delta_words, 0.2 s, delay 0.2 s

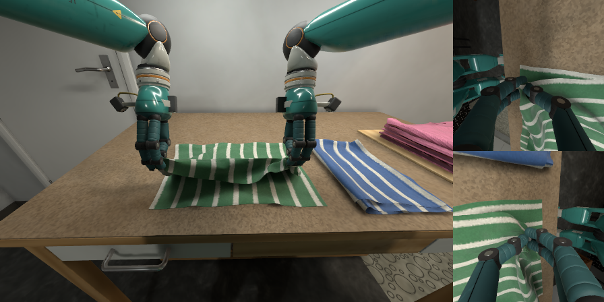R 153 192 280, 1 92 -39, 0 -39 -92, 0, tips 0 -8 145, 12 2 146, -12 5 146. L -142 186 261, 0 92 -39, 0 39 92, 0, tips 0 -1 144, 12 -10 148, -12 -16 145. Base. Head 0 32. Camera 1066, 0 52 85, 100 0 0

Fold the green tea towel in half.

R right 1 down 15 near 6 tipnear 5t500516492i500489494m500488494 L down 16 near 4 tipnear 4t500485491i500518492m500506498 B500500500
